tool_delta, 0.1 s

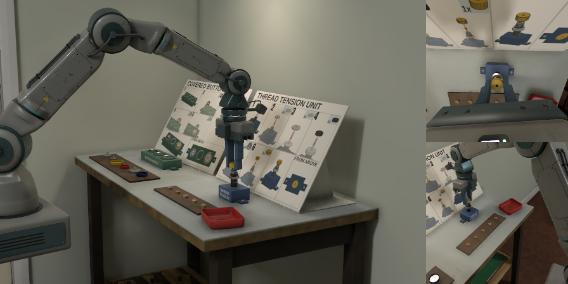R 58 371 1620, 0 100 1, 58 1 -81, 26. Camera 469, 0 19 98, 100 0 0

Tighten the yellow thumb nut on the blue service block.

R500500502500500500492
